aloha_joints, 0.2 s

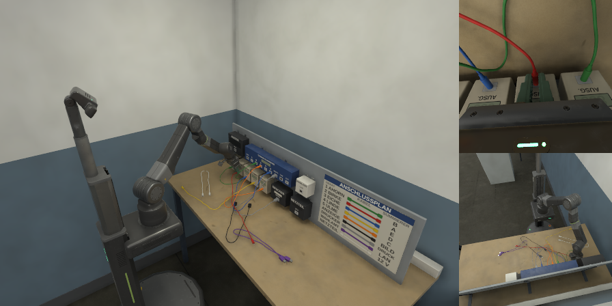R joints -20 60 70 -16 30 34, 736 150 62, 38 -1 -92, 3 100 1, 10. Torso joints 545. Base. Camera -244 -1195 1053, 50 74 -45, 82 -57 -3
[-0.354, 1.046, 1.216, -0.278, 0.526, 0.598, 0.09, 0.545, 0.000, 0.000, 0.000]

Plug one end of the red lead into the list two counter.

[-0.354, 1.042, 1.220, -0.278, 0.527, 0.599, 0.22, 0.545, 0.000, 0.000, 0.000]
